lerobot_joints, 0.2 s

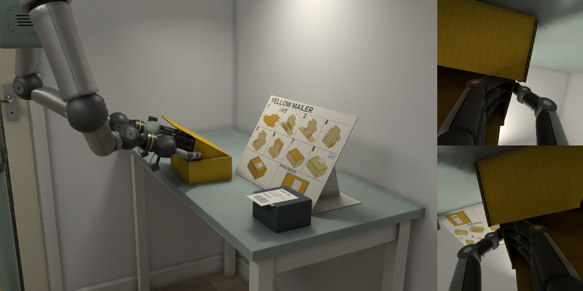R joints 14 20 -85 83 70 -28 -51, 511 -71 105, 95 0 -31, 5 99 14, 0, tips 0 -18 143, 23 -4 144, 0 0 145, -23 4 147. L joints -13 14 -39 93 38 -9 -70, 514 131 102, 94 0 -33, -4 99 -12, 0, tips 0 10 144, 23 -4 143, 0 -7 145, -23 -11 147. Torso joints 924. Base. Camera 54 -1443 526, 35 90 -27, 93 -36 0
{"right_j1.pos": 13.8, "right_j2.pos": 19.9, "right_j3.pos": -85.2, "right_j4.pos": 83.3, "right_j5.pos": 69.9, "right_j6.pos": -27.6, "right_j7.pos": -50.9, "right_grip.pos": 0, "right_thumb_x.pos": 0.0, "right_thumb_y.pos": -17.6, "right_thumb_z.pos": 143.4, "right_index_x.pos": 23.0, "right_index_y.pos": -3.9, "right_index_z.pos": 143.7, "right_middle_x.pos": 0.0, "right_middle_y.pos": 0.2, "right_middle_z.pos": 144.8, "right_ring_x.pos": -23.0, "right_ring_y.pos": 4.1, "right_ring_z.pos": 147.0, "left_j1.pos": -13.0, "left_j2.pos": 14.4, "left_j3.pos": -39.2, "left_j4.pos": 93.3, "left_j5.pos": 37.8, "left_j6.pos": -8.6, "left_j7.pos": -70.0, "left_grip.pos": 0, "left_thumb_x.pos": 0.0, "left_thumb_y.pos": 10.2, "left_thumb_z.pos": 143.7, "left_index_x.pos": 23.0, "left_index_y.pos": -3.8, "left_index_z.pos": 142.9, "left_middle_x.pos": 0.0, "left_middle_y.pos": -7.4, "left_middle_z.pos": 145.4, "left_ring_x.pos": -23.0, "left_ring_y.pos": -11.2, "left_ring_z.pos": 147.4, "t1.pos": 923.8, "forward.pos": 0.0, "left.pos": 0.0, "turn_left.pos": 0.0}

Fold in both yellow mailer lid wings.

{"right_j1.pos": 13.8, "right_j2.pos": 20.0, "right_j3.pos": -85.1, "right_j4.pos": 83.1, "right_j5.pos": 69.8, "right_j6.pos": -27.6, "right_j7.pos": -50.5, "right_grip.pos": 1, "right_thumb_x.pos": 0.0, "right_thumb_y.pos": -18.0, "right_thumb_z.pos": 143.3, "right_index_x.pos": 23.0, "right_index_y.pos": -3.1, "right_index_z.pos": 143.1, "right_middle_x.pos": 0.0, "right_middle_y.pos": -0.3, "right_middle_z.pos": 144.3, "right_ring_x.pos": -23.0, "right_ring_y.pos": 3.6, "right_ring_z.pos": 146.6, "left_j1.pos": -13.0, "left_j2.pos": 14.3, "left_j3.pos": -39.1, "left_j4.pos": 93.2, "left_j5.pos": 37.8, "left_j6.pos": -8.6, "left_j7.pos": -69.9, "left_grip.pos": 0, "left_thumb_x.pos": 0.0, "left_thumb_y.pos": 11.5, "left_thumb_z.pos": 143.7, "left_index_x.pos": 23.0, "left_index_y.pos": -4.8, "left_index_z.pos": 142.9, "left_middle_x.pos": 0.0, "left_middle_y.pos": -7.2, "left_middle_z.pos": 145.1, "left_ring_x.pos": -23.0, "left_ring_y.pos": -12.2, "left_ring_z.pos": 147.4, "t1.pos": 923.7, "forward.pos": 0.0, "left.pos": 0.0, "turn_left.pos": 0.0}
